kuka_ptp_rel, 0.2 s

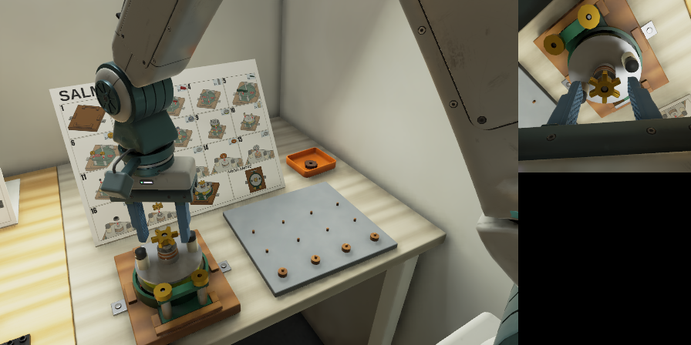R joints -20 28 3 112 -2 41 56, 485 180 900, -1 0 -100, 52 86 -1, 53. Torso joints 498. Base. Camera 53 256 1268, 74 -41 -53, -49 -87 -1

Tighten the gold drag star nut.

PTP_REL {A1 4.04, A2 0.40, A3 5.37, A4 -0.17, A5 -4.67, A6 0.43, A7 -20.19}
